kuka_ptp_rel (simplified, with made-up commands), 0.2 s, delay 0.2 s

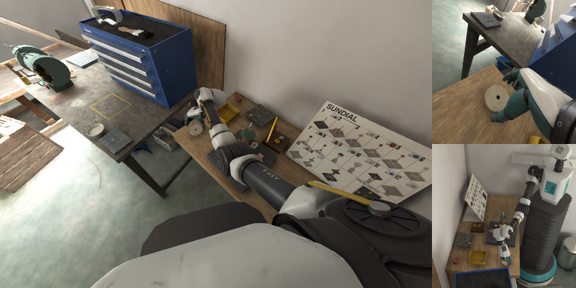R joints 46 -9 52 24 -77 -48, 616 -44 64, -7 5 -100, 59 81 1, 86, tips 15 -4 124, 24 97 126, 6 97 125, -10 40 66, -21 39 60. Torso joints 437. Base. Camera 64 -20 679, 55 -14 -82, -25 -97 0

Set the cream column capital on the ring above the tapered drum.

PTP_REL {A1 0.33, A2 0.18, A3 -2.75, A4 0.45, A5 2.17, A6 -1.10}
GRIP(86.7)
